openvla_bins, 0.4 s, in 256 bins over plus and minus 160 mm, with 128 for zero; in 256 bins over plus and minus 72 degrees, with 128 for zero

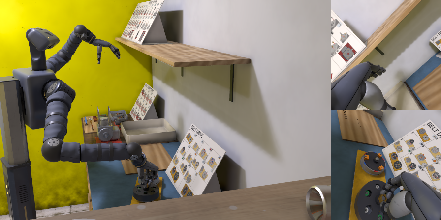R -86 334 1588, 1 97 25, 55 -21 81, 10, tips 11 34 123, 24 60 125, 6 58 123, -10 40 61, -21 40 55. L -328 -294 2045, 24 91 34, -96 28 -5, 96, tips 15 12 123, 21 -106 124, 4 -106 125, -13 -107 122, -28 -104 102. Camera 1609, -1 -97 -26

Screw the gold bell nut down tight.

128 128 128 129 206 148 0 129 124 130 128 129 128 128 129 129 128 129 126 128 129 126 128 128 128 128 128 128 255 128 128 128 128 128 128 128 128 128 128 128 128 128 128 128
